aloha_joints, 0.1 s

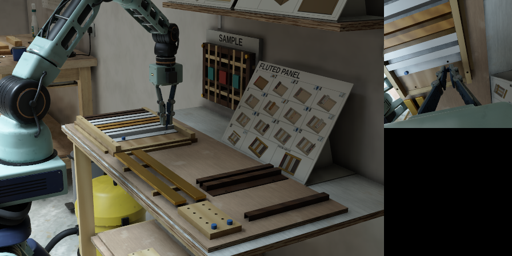R joints -13 36 15 88 -10 57 -58, 529 220 942, -1 0 -100, 100 -1 -1, 10. Torso joints 340. Base. Camera -220 -1288 1418, 47 83 -29, 87 -49 0
[-0.232, 0.635, 0.261, 1.536, -0.182, 1.003, -1.021, 0.08, 0.340, 0.000, 0.000, 0.000]

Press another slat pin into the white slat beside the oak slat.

[-0.251, 0.663, 0.262, 1.516, -0.186, 0.988, -1.003, 0.00, 0.340, 0.000, 0.000, 0.000]
